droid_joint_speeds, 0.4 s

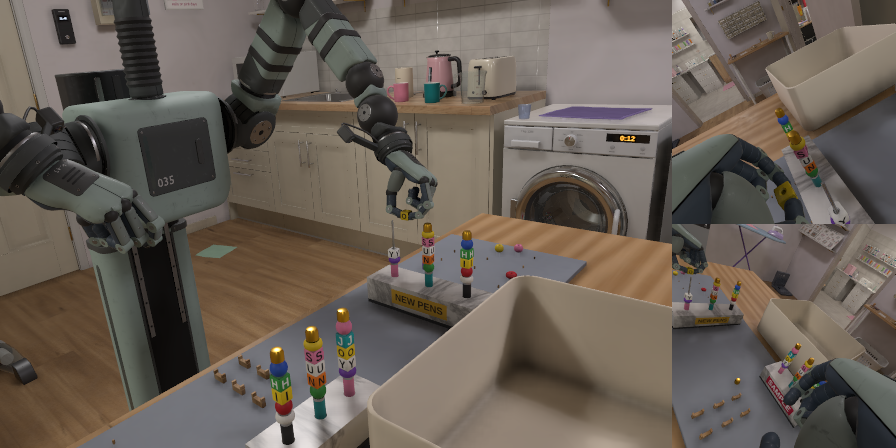R joints 130 71 75 103 66 -27 -63, 471 -275 220, -13 32 -94, 91 41 1, 18, tips 14 18 91, 14 61 91, 6 37 62, -8 34 55. L joints 150 6 1 114 -13 6 11, 546 135 140, 6 -40 -91, -100 -7 -3, 4, tips 15 -26 90, 15 -49 92, 6 -38 53, -9 -36 47. Torso joints 642. Base. Camera 1003 -509 410, -65 69 -32, 74 67 -8

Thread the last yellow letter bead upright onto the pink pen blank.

[0.00, 0.00, 0.00, 0.00, 0.00, 0.00, 0.00, 0.78, 0.000, 0.000, 0.000, 0.000, 0.000, 0.000, 0.000, 0.000, 0.000, 0.000, 0.000, 0.000, 0.07, -0.01, 0.03, 0.00, -0.04, -0.09, -0.06, 1.00, 0.000, 0.000, 0.000, 0.000, 0.000, 0.000, 0.000, 0.000, 0.000, 0.000, 0.000, 0.000, 0.000, 0.000, 0.000, 0.000]
